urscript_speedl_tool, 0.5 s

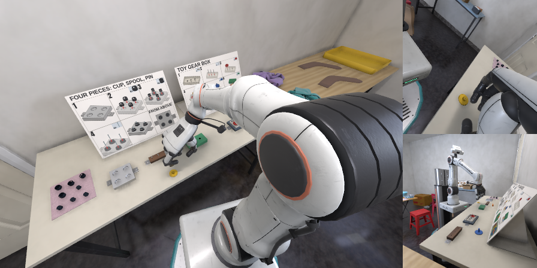R -82 566 350, 0 100 3, -81 2 -59, 23, tips 24 36 155, 24 97 156, 9 62 106, -14 57 93, -31 55 85. Base. Head -15 49. Camera 621, 0 75 66, 100 0 0

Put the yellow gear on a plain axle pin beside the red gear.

speedl(in_tool([0.013, 0.104, 0.051, -0.01, 0.05, -0.27]), a=5)
rq_move(213)
set_thumb([0.000, 0.000, 0.000])
set_index([0.000, 0.000, 0.000])
set_middle([0.000, 0.000, 0.000])
set_ring([0.000, 0.000, 0.000])
set_little([0.000, 0.000, 0.000])
set_base([0.000, 0.000, 0.000])
set_head([0.00, 0.00])
